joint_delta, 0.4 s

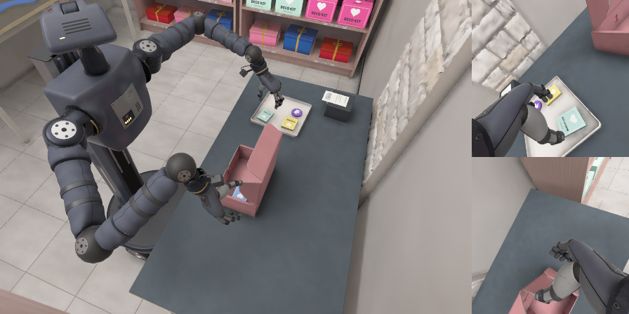R joints 67 43 -44 107 61 -97 146, 602 -183 251, 47 69 -56, 23 -71 -67, 81, tips 15 -1 124, 21 95 125, 4 95 125, -13 94 122, -28 95 107. L joints 72 83 -78 103 82 -46 8, 525 419 100, 2 -2 -100, -97 25 -3, 73, tips 15 -3 124, 24 -91 125, 6 -90 126, -10 -40 66, -22 -39 59. Torso joints 640. Base. Camera 733 -561 987, -21 57 -80, 93 36 1

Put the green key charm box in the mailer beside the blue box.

R500500500500500500500499t500500500i500499500m500500500r500499500l500500500 L470494485480490542484501t500500500i500500501m500500500r500500500l500500500 B500500500
